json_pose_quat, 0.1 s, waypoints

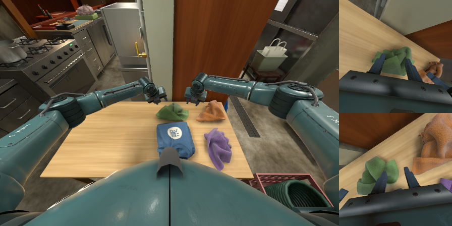R 616 -140 923, 33 -1 -94, -27 -96 -9, 46. L 632 52 925, 44 -27 -86, 15 -92 36, 54. Base. Head 0 49. Camera 107 0 1408, 66 0 -75, 0 -100 0
{"right": {"position": [0.616, -0.140, 0.923], "rotation": [0.020, -0.976, 0.142, -0.165], "gripper": 0.046}, "left": {"position": [0.632, 0.052, 0.925], "rotation": [0.165, 0.957, 0.114, 0.208], "gripper": 0.054}, "base": [0.000, 0.000, 0.000], "head": [0.001, 0.851]}

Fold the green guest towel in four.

{"right": {"position": [0.632, -0.126, 0.888], "rotation": [0.016, -0.980, 0.093, -0.174], "gripper": 0.042}, "left": {"position": [0.634, 0.045, 0.917], "rotation": [0.167, 0.957, 0.073, 0.226], "gripper": 0.052}, "head": [0.015, 0.848]}
